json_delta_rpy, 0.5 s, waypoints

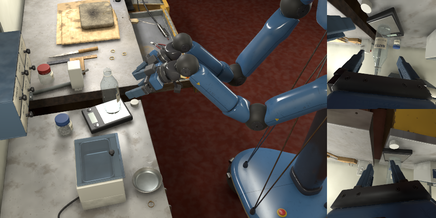R 700 -202 961, 79 2 -62, -23 94 -27, 48. L 735 -87 1030, 77 -35 -53, 42 91 0, 94. Camera 842 880 1854, -16 -70 -70, -98 22 0

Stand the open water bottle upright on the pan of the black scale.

{"done": true}
